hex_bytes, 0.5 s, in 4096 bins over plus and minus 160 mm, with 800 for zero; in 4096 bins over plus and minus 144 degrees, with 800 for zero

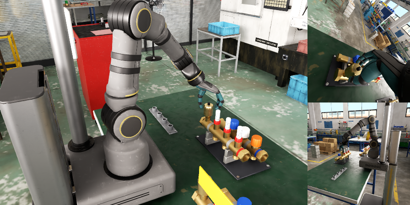R 194 462 847, -1 100 -1, 99 1 -14, 44, tips 12 11 105, 20 67 105, 5 67 105. Base. Camera 620, -2 46 89, 100 4 0

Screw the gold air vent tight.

8077FE8027FD80163D747800800800800800800800800800800800800
